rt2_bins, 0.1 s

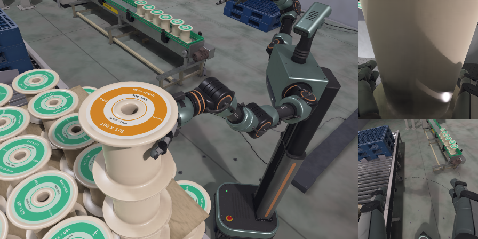R 353 -524 1575, 54 -55 -63, -76 -64 -9, 126, tips 0 -75 146, 12 74 147, -12 74 147. L 667 750 1725, 77 64 5, -64 76 3, 126, tips 0 88 137, 12 -87 138, -12 -87 138. Camera 565 1143 2112, 1 -74 -67, -100 -7 6

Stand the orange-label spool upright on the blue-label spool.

0 128 128 128 128 128 128 0 128 128 128 128 128 128 128 128 128 126 126 128 127 127 128 0 128 128 128 128 128 128 128 128 128
